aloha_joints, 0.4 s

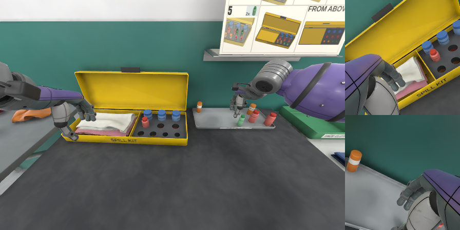R joints 124 57 -89 98 -120 70 -122, 619 -284 109, 1 0 -100, 97 -22 1, 38, tips 15 20 125, 24 73 125, 7 73 125, -10 40 66. L joints 129 79 -74 136 -104 84 -124, 434 252 192, 0 0 -100, -100 1 0, 60, tips 15 -9 124, 21 -84 125, 4 -84 125, -13 -85 121. Torso joints 345. Base. Head 0 38. Camera 196 0 417, 79 0 -62, 0 -100 0
[2.254, 1.382, -1.294, 2.378, -1.806, 1.465, -2.158, 0.62, 0.015, -0.009, 0.124, 0.021, -0.084, 0.125, 0.004, -0.084, 0.125, -0.013, -0.085, 0.121, 2.157, 0.998, -1.557, 1.702, -2.099, 1.224, -2.122, 0.39, 0.015, 0.020, 0.125, 0.024, 0.073, 0.125, 0.007, 0.073, 0.125, -0.010, 0.040, 0.066, 0.345, 0.000, 0.000, 0.000, -0.002, 0.663]

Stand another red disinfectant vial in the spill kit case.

[2.258, 1.380, -1.291, 2.377, -1.803, 1.470, -2.158, 0.63, 0.015, -0.009, 0.124, 0.021, -0.084, 0.125, 0.004, -0.085, 0.125, -0.013, -0.085, 0.121, 2.159, 1.043, -1.569, 1.544, -2.060, 1.156, -2.230, 0.39, 0.015, 0.020, 0.125, 0.024, 0.073, 0.125, 0.007, 0.073, 0.125, -0.010, 0.040, 0.065, 0.343, 0.000, 0.000, 0.000, -0.002, 0.663]
